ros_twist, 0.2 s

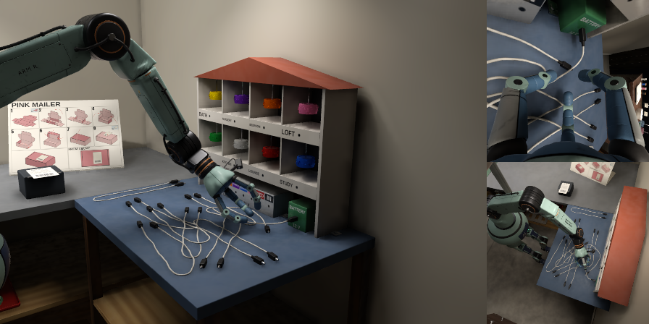R 636 -128 50, 42 -64 -64, -55 -75 38, 39, tips 0 -28 146, 24 14 147, -24 14 146. Base. Camera -17 -975 454, 58 78 -24, 80 -59 1

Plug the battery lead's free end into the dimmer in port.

twist: {linear: {x: 0.093, y: -0.093, z: -0.020}, angular: {x: -0.05, y: 0.00, z: 0.04}}
gripper: {position: 0.039}
thumb: {thumb_x: 0.000, thumb_y: 0.000, thumb_z: 0.000}
index: {index_x: 0.000, index_y: 0.000, index_z: 0.000}
middle: {middle_x: 0.000, middle_y: 0.000, middle_z: 0.000}
cmd_vel: {linear: {x: 0.000, y: 0.000}, angular: {z: 0.00}}
